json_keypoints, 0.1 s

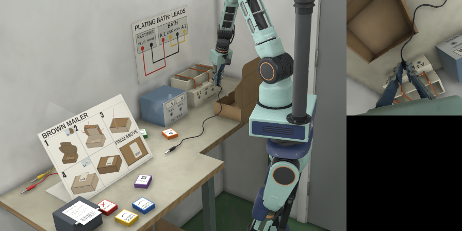R 386 -352 143, 23 -16 -96, 58 82 0, 12. Base. Camera -263 1684 993, 37 -82 -43, -93 -37 -8
{"arm": {"points": [359.1, -332.6, 257.8, 377.1, -365.4, 142.7, 395.7, -338.9, 142.6]}, "base": [0.0, 0.0, 0.000]}

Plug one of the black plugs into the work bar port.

{"arm": {"points": [344.4, -365.3, 242.5, 375.5, -393.4, 129.7, 384.8, -375.6, 129.6]}, "base": [-0.2, 0.2, 0.000]}
